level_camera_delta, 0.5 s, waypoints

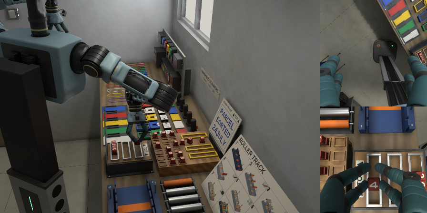R -90 827 1152, 9 89 -45, -98 1 -18, 5, tips 19 -12 128, 19 9 127, -19 16 130, -19 -15 130. L -511 447 1473, 0 100 0, 91 0 -42, 112, tips 19 66 131, 19 -66 131, -19 -66 131, -19 66 131. Base. Camera 911, 1 49 87, 100 -2 0

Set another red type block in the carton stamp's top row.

R400508446499501501495t500504499i500493496m500480492r500520492 L500500500500500500500 B500500500
